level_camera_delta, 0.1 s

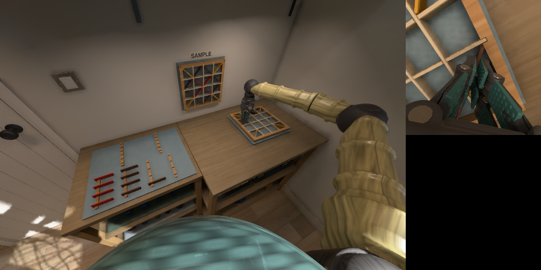R 295 590 766, 3 100 -2, -93 3 37, 5. Base. Camera 1456, 0 70 71, 100 0 0

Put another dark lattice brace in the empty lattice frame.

R500508500500500500495 B500500500
